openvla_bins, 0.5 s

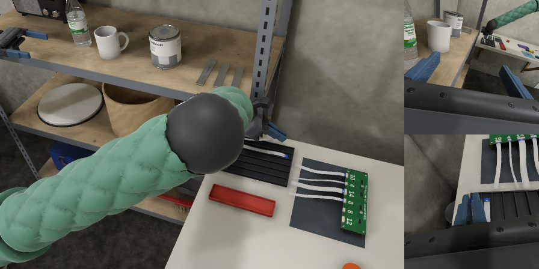R 240 5 1068, 82 47 32, -14 71 -69, 6. L -565 -302 1199, 98 18 -8, -18 70 -69, 110. Camera 831, -1 -70 -72

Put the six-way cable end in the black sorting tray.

141 148 144 128 128 128 0 128 128 128 128 128 128 255
